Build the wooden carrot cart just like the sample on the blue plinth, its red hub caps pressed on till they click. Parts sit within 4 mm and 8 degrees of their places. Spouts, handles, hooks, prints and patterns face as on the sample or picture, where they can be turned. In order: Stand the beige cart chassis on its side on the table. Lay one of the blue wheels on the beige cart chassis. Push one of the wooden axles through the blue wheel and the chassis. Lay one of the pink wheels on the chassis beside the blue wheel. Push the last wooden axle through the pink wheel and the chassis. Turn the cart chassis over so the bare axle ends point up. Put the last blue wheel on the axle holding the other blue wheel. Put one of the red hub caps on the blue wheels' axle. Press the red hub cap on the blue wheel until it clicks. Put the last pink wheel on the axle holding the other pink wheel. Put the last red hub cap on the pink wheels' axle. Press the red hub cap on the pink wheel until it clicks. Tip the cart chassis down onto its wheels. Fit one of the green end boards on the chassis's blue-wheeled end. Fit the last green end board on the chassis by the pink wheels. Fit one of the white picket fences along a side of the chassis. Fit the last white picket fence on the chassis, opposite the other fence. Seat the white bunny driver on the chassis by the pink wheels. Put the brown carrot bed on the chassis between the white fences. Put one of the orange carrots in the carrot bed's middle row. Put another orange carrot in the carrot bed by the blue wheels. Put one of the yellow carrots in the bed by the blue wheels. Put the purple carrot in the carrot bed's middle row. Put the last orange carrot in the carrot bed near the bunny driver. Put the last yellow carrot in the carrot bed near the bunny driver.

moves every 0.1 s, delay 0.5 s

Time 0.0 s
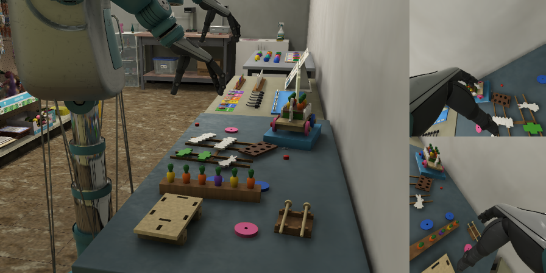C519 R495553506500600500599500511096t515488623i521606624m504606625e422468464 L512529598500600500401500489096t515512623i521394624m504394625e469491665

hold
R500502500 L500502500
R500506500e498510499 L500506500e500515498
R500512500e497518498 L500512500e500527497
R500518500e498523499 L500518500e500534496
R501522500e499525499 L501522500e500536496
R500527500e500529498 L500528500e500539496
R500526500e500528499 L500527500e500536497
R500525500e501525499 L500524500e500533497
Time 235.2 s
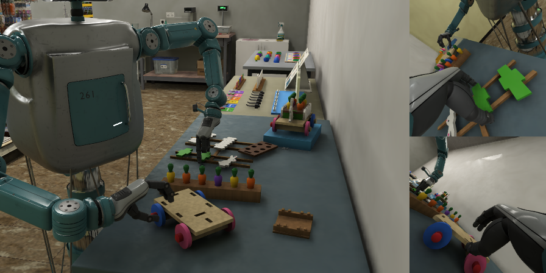C519 R474615464563564544553423537039t515519624i523573626m506574625e371588462 L499631593501600500531500595050t515496625i515405627m506456569e498528659

Lm500499498
hold
hold
hold
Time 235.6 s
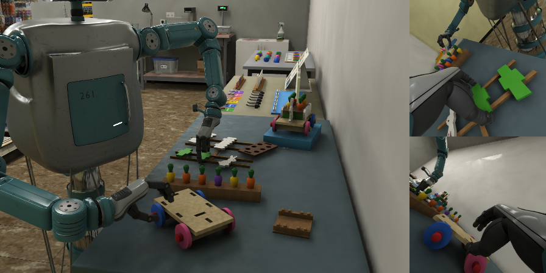C519 R474615464563564544553423537039t515519624i523573626m506574625e371588462 L499631593501600500531500595050t515496625i515406627m506456565e498528659

hold
R505495508501500499500t500505500i500494500m500495500 L500493499500500501500
R511489516502499498500 L501486497500499502500
R517483525503499496500i500495500m500495500 L503480486500495507500
R521479530504498495500t500504500m500497500 L506477473500491512500
R523477534504498494500t500501500i500498500e513505507 L509479463501488517500
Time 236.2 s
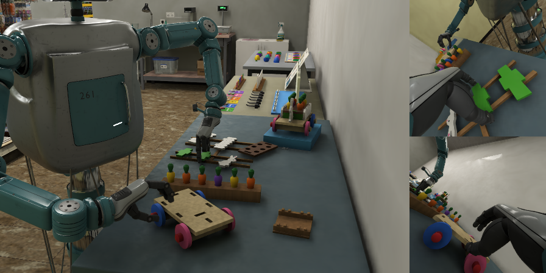C519 R474615464563564544553423537039t515519624i523573626m506574625e371588462 L499631593501600500531500595050t515496625i516406626m506455563e498528660

R524476534504498494500t501510498i500494498m500495498 L510482458500486520500
R523476533504498494500t500499500i500499500m500499500 L510484455500485522500
R523476534504498494500t500505499i500498499m500497499 L510484455500485522500
R523477534504499495500t499497501i500503501m500502501 L510485455500484521500
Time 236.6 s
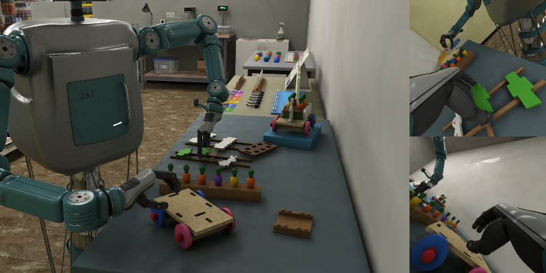C519 R480608474565559547548419534028t515524624i523567626m506568625e374590464 L500623587491600500524503597050t516496625i516406626m506455563e499527659

R524478533504499495500e521503511 L509484454500484519500
R526483533503498495500t500498501e525502513 L508483453501483514500
R527491532503499496500e527502517 L508483453502483508500
R522499524 L507483453503483501500
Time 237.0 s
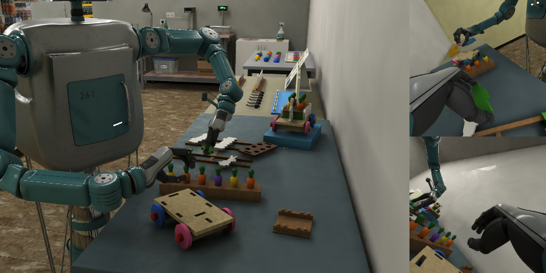C519 R489599487568551552541414531022t515528623i523564625m506565625e379591467 L503617571465594496506506600050t516496625i516406626m506455563e501538657

R513503513501500499500 L506482453504483497500
R506503505 L505481452505482494500
L505481452505482494500
R500500500 L506481452505482493500t501487500i499512501
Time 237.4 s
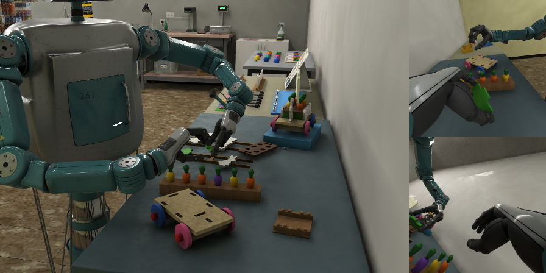C519 R500591501570544556534410527025t515527624i523566626m506567625e388593472 L506609552446583486481504598050t515496625i516406626m506455563e505553648

L507482454504483493500
L505486465503486495500
L503492479502491497500
L502497492
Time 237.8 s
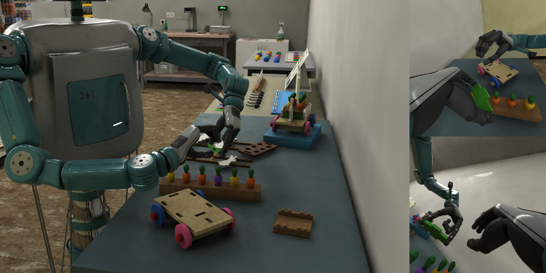C519 R505591507571542557533409526025t515527624i523567626m506567625e395593478 L509602531454586480458499591050t515496625i516406626m506455563e510558637

L501499498500499499500
hold
hold
hold
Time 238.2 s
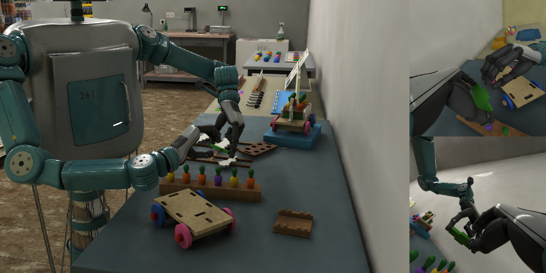C519 R505591506571542557533409526025t515527624i523567626m506567625e395593478 L512596514466591476439498580050t516496625i514406626m506455563e515563619

hold
hold
R503502502500499500500
R506505504501498500500
R510507507
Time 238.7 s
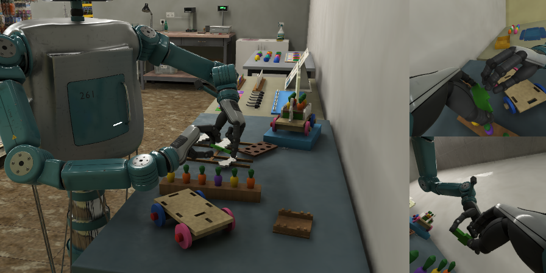C519 R505591507571542557533409526025t515527624i523567626m506567625e395593478 L513595513467591476438498578050t516496625i514406626m506455563e515564616

R512507509
R510505508
R506504504 Lt499487500i501512502
R503502501
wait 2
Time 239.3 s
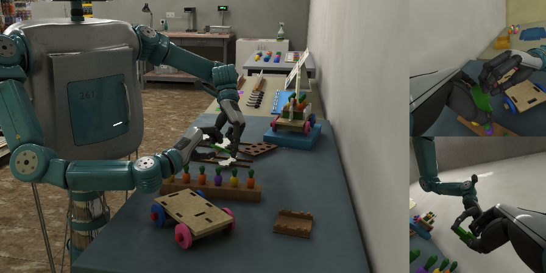C519 R508593509570541558533409526025t515527624i523567626m506567625e399593481 L513595513467591476438498578050t516496625i514406626m506455563e515564616

Rt500503500i500496500m500497500
Rt500506500i500494500m500495500
Ri500494500m500495500
Rt500505500i500494500m500495500
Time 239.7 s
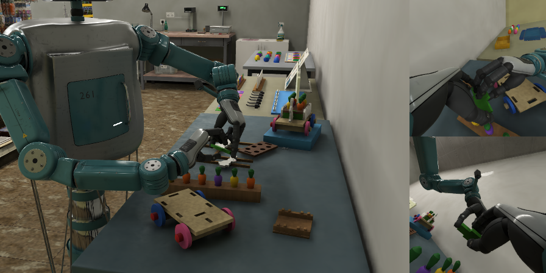C519 R510595511570541558533409526025t515527624i523567626m506567625e401593482 L513595513467591476438498578050t515496625i515406627m506455563e515564616

Rt500504500i500494500m500495500
Rt500504500i500493500m500495500
Rt500505500i500493500m500495500
Rt499500500i500498499m500495500
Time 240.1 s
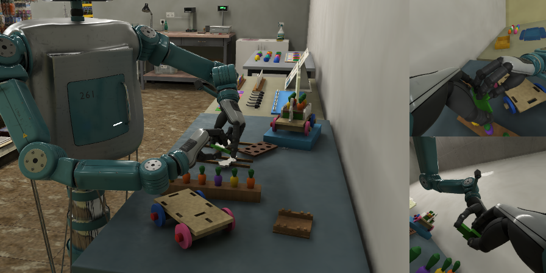C519 R510595511570542558533409526017t515531624i523562626m506563625e401593482 L513595513467591476438498578050t515496625i515406627m506455563e515564616

Ri500498499m500494500
Rt500506498i499493498m500498499
Rt501513496i499493498m500498498
Rt502518494i498492497m499497497
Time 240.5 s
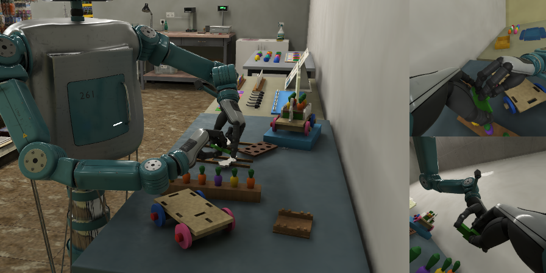C519 R510595511570542558533409526006t515535625i524556627m506557626e401593482 L513595513467591476438498578050t514496625i515406627m506455563e515564616

Rm499496497 Lt502487500i501512501
Ri498490496m499495497
Rt501514495
hold
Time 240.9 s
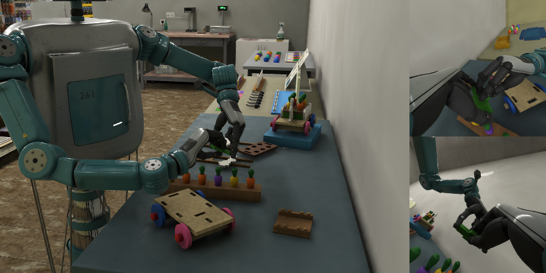C519 R510594511570542558533409526004t515534625i524553626m507554625e401593482 L512595513467591476438498578050t514496625i515406627m506455563e515564616

hold
Lt500493500i500506501
Lt499500500i500500501
Lt500501500i500499500
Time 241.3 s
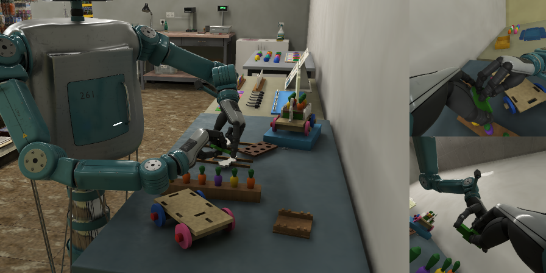C519 R510595511570542558533409526003t515536624i525554627m506555625e401593482 L512595513467591476438498578050t515496625i515406626m506455563e515564617

Lt500501500i500499500
Lt500502500i500499500
Lt500502500i500498499
Lt500510499i500494498m500501504
Lt500510499i500493498m500500506
Li500490497m500500506
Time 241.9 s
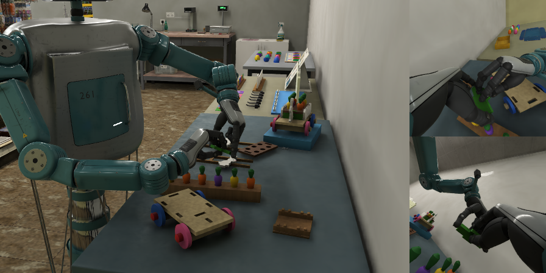C519 R510595511570542558533409526003t515536624i526553626m506555625e401593482 L513595513467591476438499578053t515498625i515404626m506455563e515564617

Rt503515495i496490496 Li500493498m500500506
Li500499500m500501505
Li500502501m500501504
hold
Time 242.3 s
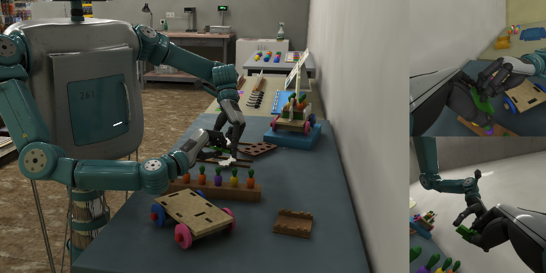C519 R510595511570542558533409526003t515536624i526553626m506555625e401593482 L513595513467591476438499578058t515502625i515403626m506455564e515564617

hold
R498503499 L501497501
R495509497499499500500 L503491503
R488512490496495500500 L504487501499502499500t500492501i500508501
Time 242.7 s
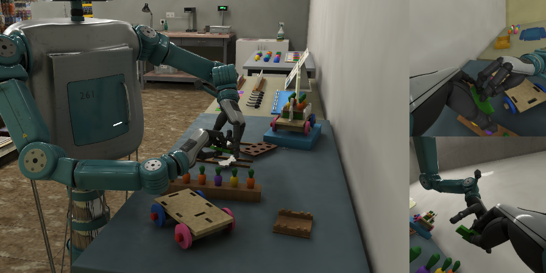C519 R510595511570542558533409526003t515536624i525553626m506555625e401593482 L513595513467591476438498578068t515509624i515395624m506456573e515564616

R478511481491489501500 L505485495498506497500t500487501i500513501
R472508474486485502500 L502492484496512494500t500487500i500513500
R471505474483482502500e499476466 L496505472494518491500t500490500i500511500
R474502479482481503500 L492516465492522489500t500490500i500511500
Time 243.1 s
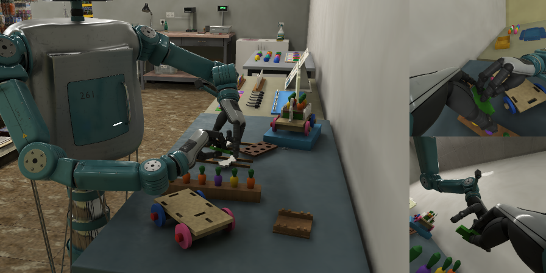C519 R510596510570542558533409526003t515536624i525553626m506555625e401593482 L513594514467591476438498578067t515509624i515397624m506457574e515564617

R478500483482480503500 L491519462491523489500t500488500i500512500
R482499488482480503500 L491519462491522489500t500490500i500511500
R485498491482480503500 L491519463491522488500t500491500i500512500
R486499493481481503500 L491519463491523488500t500491500i500513500
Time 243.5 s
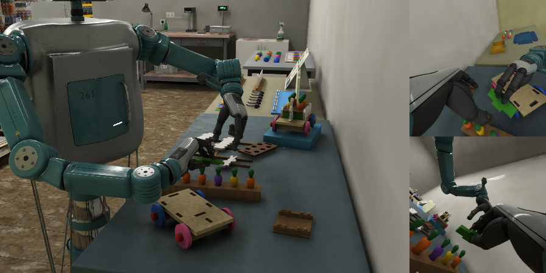C519 R498600501557554562527416548003t515536624i525553626m506555625e399587472 L514591508471593476452507587045t515495625i515413625m506457574e516563612

R487499494481481503500t504515495 L492518463491523488500t500490500i500512500
R487499494482480503500 L492519463491523488500t500489500i500506500
R487498494482480503500 L492519463491523488500t500497499i500504499
R487499496482481503500 L493520469493519489500t501493498i501509498m500500498
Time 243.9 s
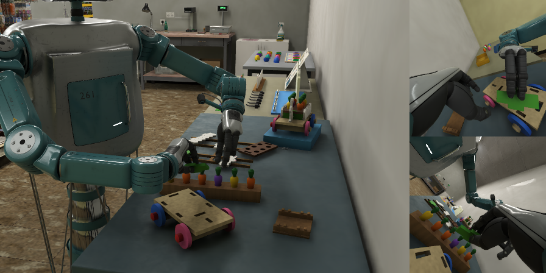C519 R490601495540570560514431571003t515536624i525553626m506555625e403579465 L511598493476594474481522596027t515483625i515425626m506457574e515567603

R487499496482481502500 L495522479495513492500t500496500i500501500m500500501
R489501499482481502500e514480502 L498519490497507496500t500497499i500502499m500499500
R493504504482481503500e517481507 L499513497t500501501i500496501m500500501
R498508509482481503500 L500506500t500500501
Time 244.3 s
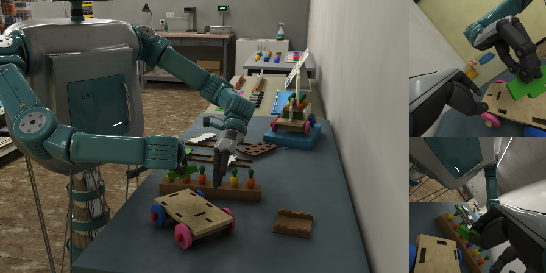C519 R483601492519587545490456589003t515536624i525553626m506555625e412566462 L507607475483593468522535591009t515471625i515438626m506457574e508571582

R502511514482481503500 L500503500500500499500
R504514515484483502500 Lt500499500
R504518512488487502500
R502517507493492501500e511497513
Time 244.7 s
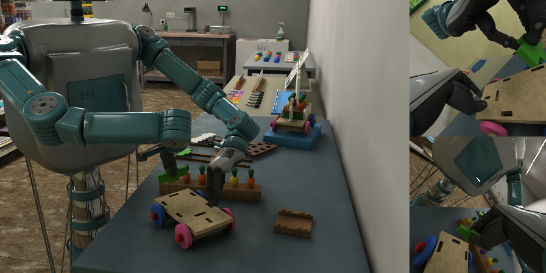C519 R478602490507597524466479592003t515536624i525553626m506555625e418558464 L506614469485593466536537585004t515468624i516442625m506456574e503573573

R501511503e505497505
R501505501e501498501
R500502501
hold
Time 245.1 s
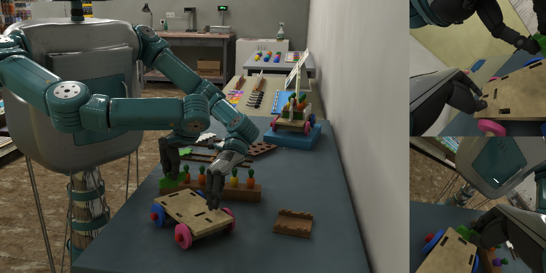C519 R479607494501600504446497584003t515536624i525553626m506555625e425555470 L506615469486593466536537585005t515468625i516439626m506457574e502573573

hold
hold
hold
hold
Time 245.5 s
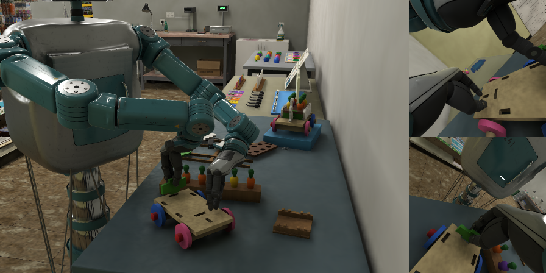C519 R479611495500600500442500582003t515536624i525553626m506555625e428554474 L506615469486593466536537585005t515467625i516439626m506457574e503573573

hold
R500501500500503501500
R500501500501505502500
R500502499501507502500e499497497
R500502499501506502500
R500501499500504501500
Rt505515495
hold
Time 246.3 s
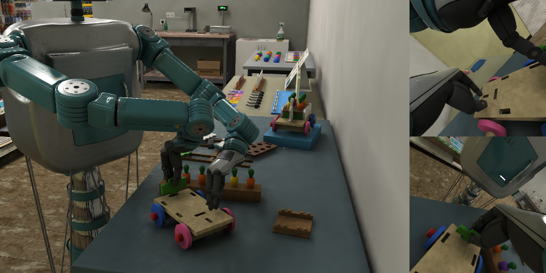C519 R479612495500600500444499583003t515536624i525553626m506555625e428554474 L506615469486593466536537585005t515467625i516439626m506457574e503573573

hold
hold
hold
hold
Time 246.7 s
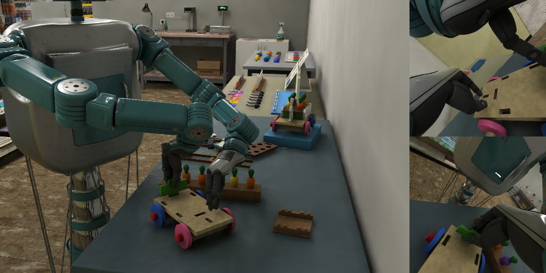C519 R479612495497600502451497587003t515536624i525553626m506555625e427554473 L506615469486593466536537585005t515467625i516439626m506457574e503573573

R500501500500499500500
R500503501
R500504501
R500504500500499499500
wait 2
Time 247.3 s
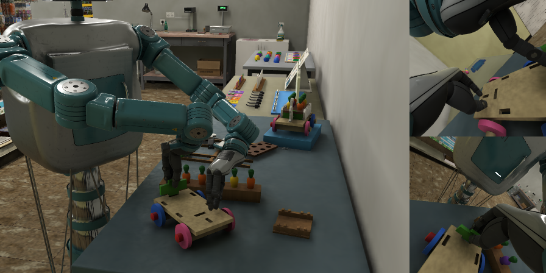C519 R479612495497600502451497587003t516536624i525553626m506555625e427554473 L506615469486593466536537585005t515467625i516439626m506457574e503573573

hold
hold
hold
hold
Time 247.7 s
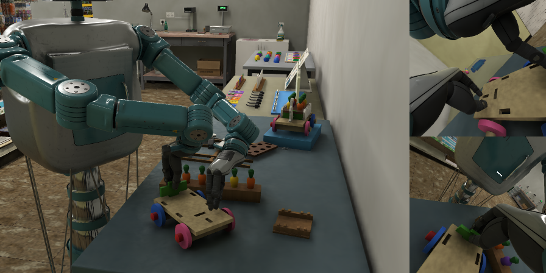C519 R479614495498600502449498586003t516536624i525553626m506555625e428554474 L506615469486593466536537585005t515467625i516439626m506457574e503573573

hold
Rt505524491i495485494m500491495 L501503500
Rt506534484i494480491m499486492 L501506500
R500502500i494479490 L500508500
R500503500m499485492 L500507500
R500505501 L500505500
R501507500
